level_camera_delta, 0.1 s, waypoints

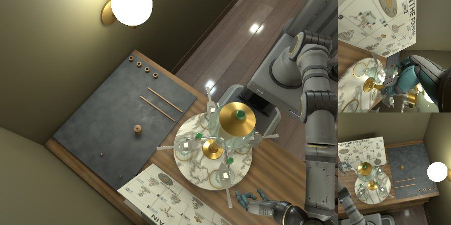R 252 820 25, -6 79 61, -100 0 -9, 39, tips 13 4 104, 13 75 106, 5 36 62. Base. Camera 1044, 0 94 34, 100 0 0

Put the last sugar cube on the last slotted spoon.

R554460486500500500501t500499500i500500500m500500499 B501500500
